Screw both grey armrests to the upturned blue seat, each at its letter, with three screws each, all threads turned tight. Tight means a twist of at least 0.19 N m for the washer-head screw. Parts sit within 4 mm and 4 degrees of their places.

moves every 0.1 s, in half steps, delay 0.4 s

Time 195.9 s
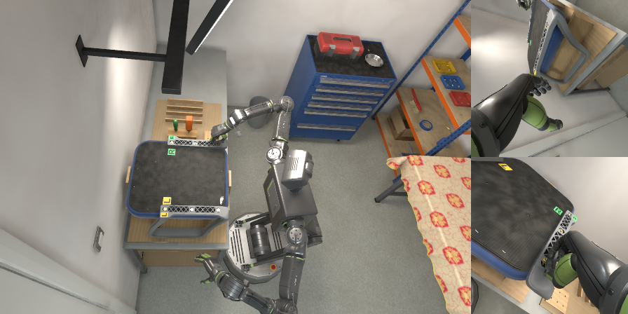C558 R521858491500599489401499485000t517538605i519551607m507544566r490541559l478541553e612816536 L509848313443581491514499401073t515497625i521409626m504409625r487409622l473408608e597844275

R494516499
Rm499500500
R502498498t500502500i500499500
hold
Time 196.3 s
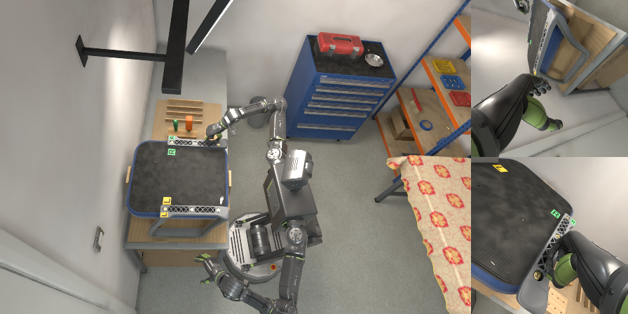C558 R514858491501599489401499484000t517538606i519551607m507544567r490541560l479540554e604819538 L509848313443581491514499401073t515497625i521409626m504409625r487409622l473408608e597844275

hold
Ri500498499
Rt501502499
R502482502t501501499i500500499m500500501r500500501l500500501
R502462504t500496500i499506500m500500502r500499503l500499502
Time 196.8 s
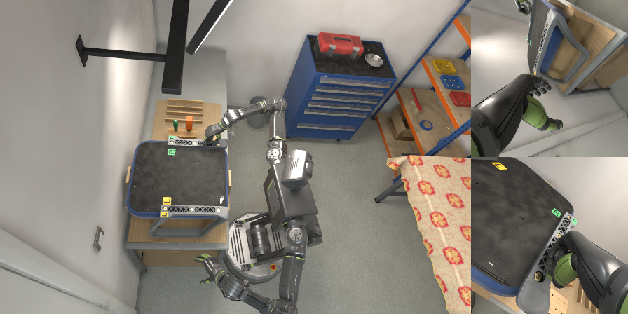C558 R513859491501599489401499485000t517539606i519551607m506543568r490541560l479540554e603819538 L509848313443581491514499401073t515497625i521409626m504409625r487409622l473408608e597844275

R502460524502504500500t500493500i499512500m500501504r500498504l501498503
R502470550506506501500t500492501i499512501m500501504l501498503
R504482573508508499500m500501503r500500502l500500502
R505492581510510499500m500500502r500500502
R503498581510510501500l500501501
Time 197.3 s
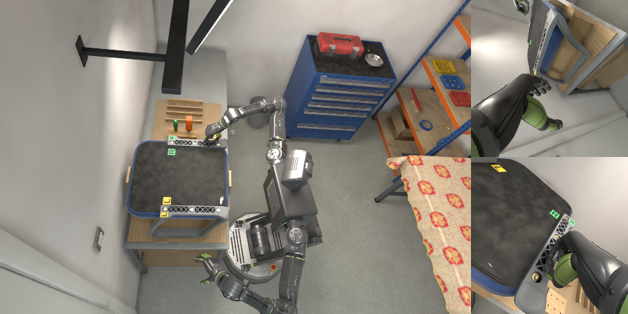C558 R513856491500599489401499485000t518538606i519552607m506543568r490541561l478540555e602820538 L509848313443581491514499401073t515497625i521409626m504409625r487409622l473408608e597844275

R503498575508510501500m500499502r500501501l500500501
R503498560506508499500r500501501
R502498544506506499500
R502500526
